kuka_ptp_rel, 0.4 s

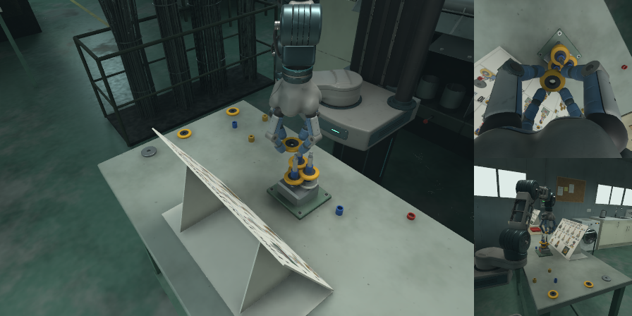R joints 39 -86 18 83 1 79 -44, 466 186 1046, 0 0 -100, 0 100 0, 48, tips 0 -34 157, 33 0 157, 0 33 157, -34 0 157. Torso joints 574. Base. Camera 894 598 1503, -41 -64 -65, -80 59 -6

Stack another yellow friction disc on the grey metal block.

PTP_REL {A1 -0.71, A2 -0.46, A3 0.78, A4 0.51, A5 0.01, A6 -1.28, A7 1.17}
GRIP(32.9)
